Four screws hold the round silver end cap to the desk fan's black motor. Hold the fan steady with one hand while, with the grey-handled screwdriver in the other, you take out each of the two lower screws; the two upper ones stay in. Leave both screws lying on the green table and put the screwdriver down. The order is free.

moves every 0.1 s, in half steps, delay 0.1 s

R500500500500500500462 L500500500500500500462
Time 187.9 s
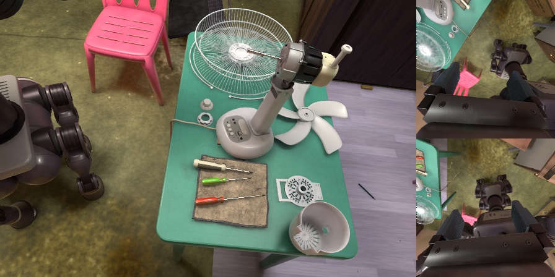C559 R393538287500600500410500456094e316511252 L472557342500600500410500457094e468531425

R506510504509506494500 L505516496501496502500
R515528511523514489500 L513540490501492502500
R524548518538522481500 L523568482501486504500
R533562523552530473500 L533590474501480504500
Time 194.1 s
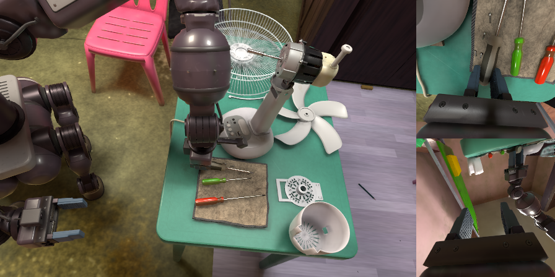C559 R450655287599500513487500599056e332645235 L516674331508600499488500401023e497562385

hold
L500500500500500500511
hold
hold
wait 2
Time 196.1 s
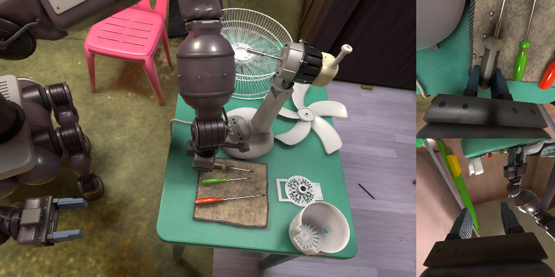C559 R450655287599500513487500599056e332645235 L516676331500600501488501401025e498566385

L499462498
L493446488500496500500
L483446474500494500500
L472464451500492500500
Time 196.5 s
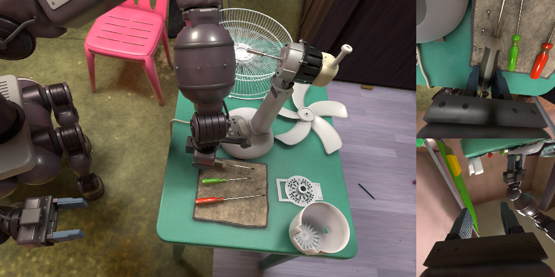C559 R450655287599500513487500599056e332645235 L515668329500600501490501401026e496560385

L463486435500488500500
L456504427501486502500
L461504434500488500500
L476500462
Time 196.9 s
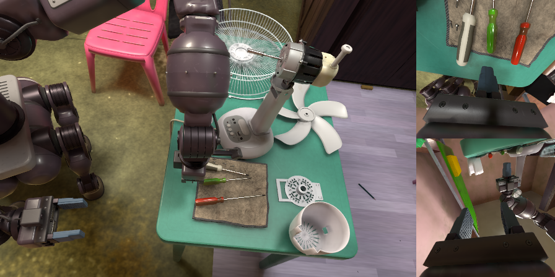C559 R450655287599500513487500599056e332645235 L508666316500600501498501400000e498565384

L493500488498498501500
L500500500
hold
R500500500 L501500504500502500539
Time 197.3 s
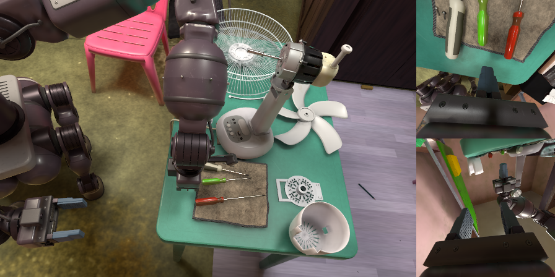C559 R450655287599500513487500599056e331645235 L506666313499600500500500400000e500570384

L510500520500506500500
L522502539500512500500
L529506557499518498500
L532508565499522498500
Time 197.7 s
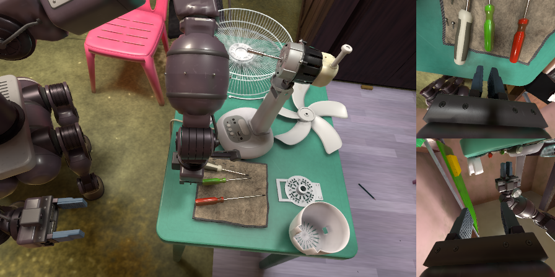C559 R450655287599500513487500599056e332645235 L509666318500600500494500400021e499566384

L528506555500520500500
L522502539500514500500
L513502521500508500500
L504500509
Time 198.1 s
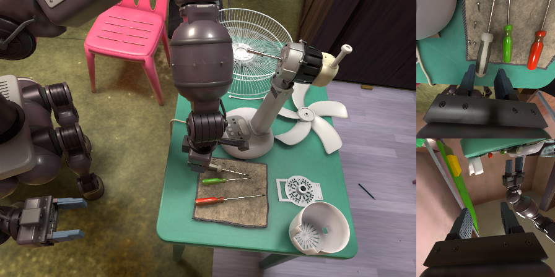C559 R450655287599500513487500599056e331645235 L514667329500600500481500402039e495558385

hold
hold
hold
L502516506
L506530509
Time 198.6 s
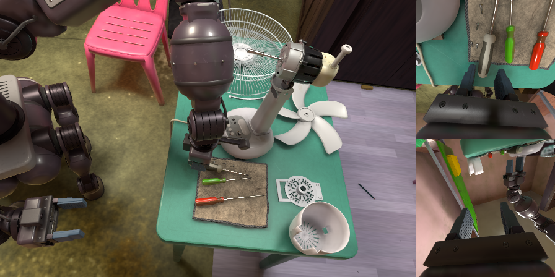C559 R450655287599500513487500599056e332645235 L514667329500600500481500402039e495557385

L506536509
L503532503
L500530500
L498528501
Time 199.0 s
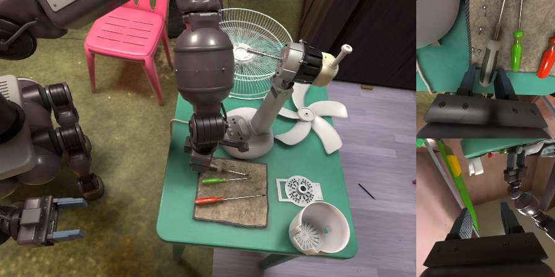C559 R450655287599500513487500599056e332645235 L515673331500600500481500402039e497562385

L498518501
L500506500500498500461
hold
L500502500500500500500
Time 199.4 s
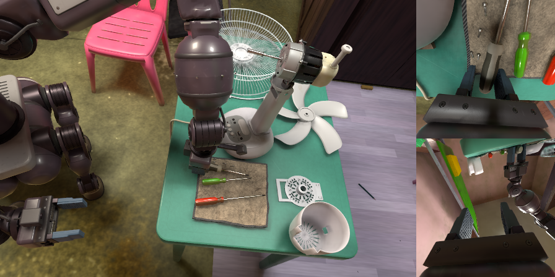C559 R450655287599500513487500599056e332645235 L515677331500600500481500402039e498566385

hold
hold
hold
hold
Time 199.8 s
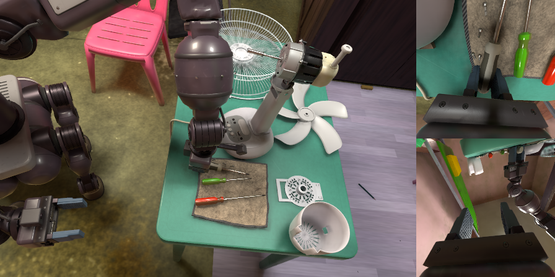C559 R450655287599500513487500599056e331645235 L515677331500600500481500402025e498566385

hold
L500490500
L500480500
L502470499
L500468500
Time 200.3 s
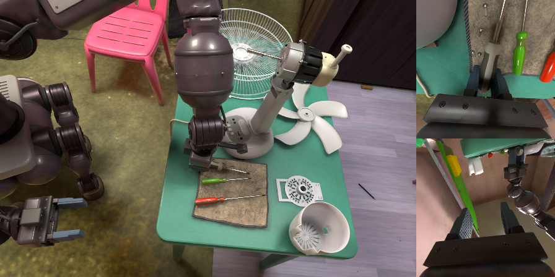C559 R450655287599500513487500599056e332645235 L515675331500600500481500402025e498564385

L500470500
L500480500
L502488499
hold
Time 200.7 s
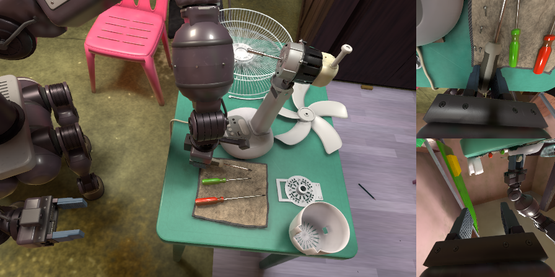C559 R450655287599500513487500599056e332645235 L515669331500600500481500402025e495559385

hold
hold
L491494482500496500500
L480488465500490500500
L469486443500486500500
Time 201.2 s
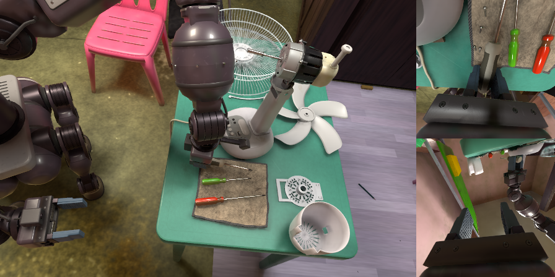C559 R450655287599500513487500599056e331645235 L514669329500600500482500402025e495559385

L461488429499482498500
L459494419499480498500
L457500418499480498500
L457502418499480498500
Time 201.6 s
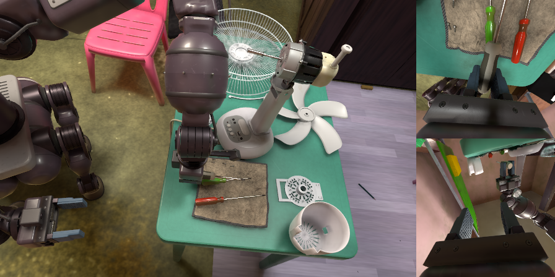C559 R450655287599500513487500599056e332645235 L507666316501600500494500400025e499567384

L457502418499480498500
L459504424499482498500
L463512433499484498500
L476526456499490498500e507568463
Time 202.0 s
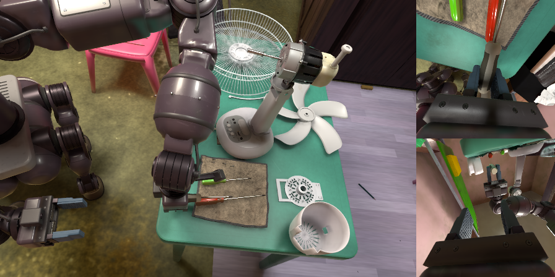C559 R450655287599500513487500599056e332645235 L498667300502600500508500400025e505590380

L487538477500496500500
L495538493500498500500
L497532499
L500520500
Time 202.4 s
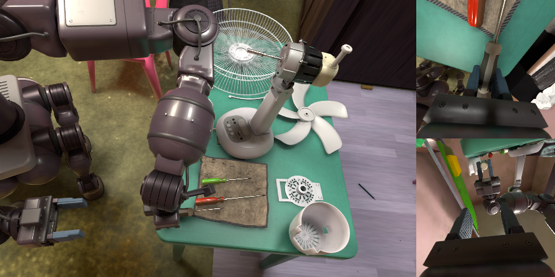C559 R450655287599500513487500599056e332645235 L495673293502600500513500401025e505602375

L501510502
hold
hold
L500500500
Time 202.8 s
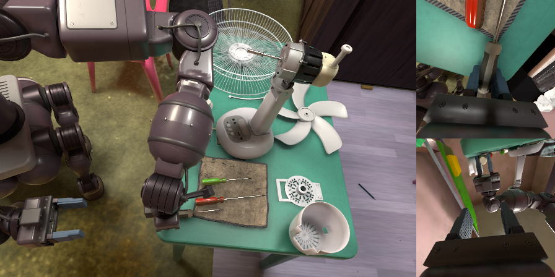C559 R450655287599500513487500599056e332645235 L495676293503600500514500401025e505603375

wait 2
L500504500
L500508500
L500510500
L500508500
hold
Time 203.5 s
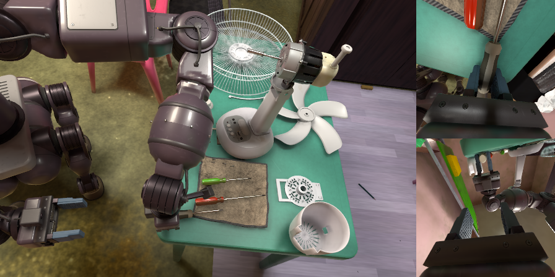C559 R450655287599500513487500599056e332645235 L495677293503600500514500401025e505604375

L500504500500500500511
hold
hold
hold
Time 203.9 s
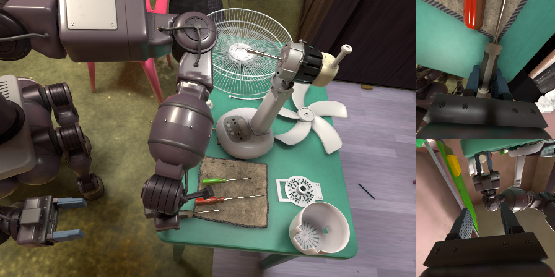C559 R450655287599500513487500599056e331645235 L495677293503600500514499401031e505605375

hold
hold
L499478503
L501448504500500500540
L508412503498502501540
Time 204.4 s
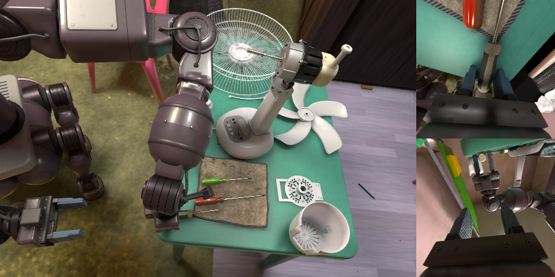C559 R450655287599500513487500599056e332646235 L495677293502600500514500401036e505604375

L513396512498502501540
L526392522496504500540
L539394532496506500540
L544392536494508500540
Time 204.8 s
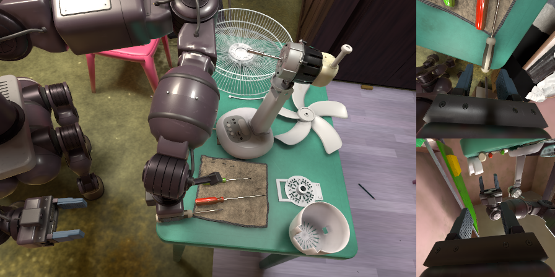C559 R450655287599500513487500599056e332645235 L498657296503600498512498401054e504587379

R503500501500500500489 L545392538494508500500e447350530
R516504502 L544392536494506500500
R532510505 L547394537494506500500
R550514508 L547396537494508502500
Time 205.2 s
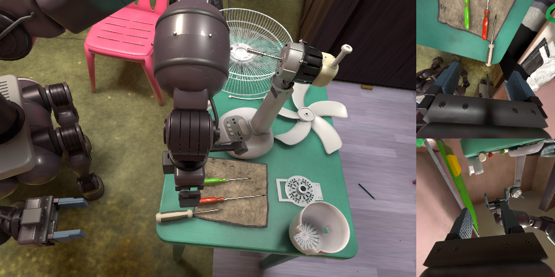C559 R451655287599500513487500599056e332645235 L507634303502600494507494400094e494557386

R563516507 L545396538494508502500
R571516511 L546396540494506500500
R573518510 L547398544494506500500
R573518510 L550404549494508500500
